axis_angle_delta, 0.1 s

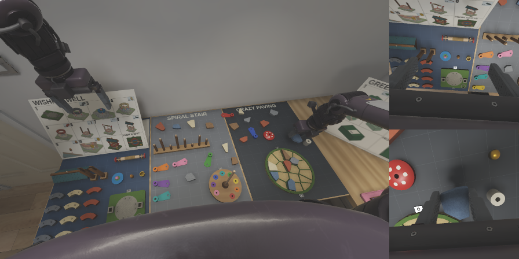R 449 -568 64, 17 -2 -98, -9 -100 0, 43. L 496 278 346, 0 0 -100, 0 -100 0, 110. Base. Head -8 56. Camera 126 -12 704, 55 -8 -83, -14 -99 0

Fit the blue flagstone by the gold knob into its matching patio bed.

right position: -3.1 0.0 0.0; rotation: 0.00 0.00 -1.00 19.5; gripper: 3.3
left position: 0.0 0.0 0.0; rotation: -0.80 -0.60 -0.06 0.1
base: 0.0 0.0 0.0
head: -0.1 0.0
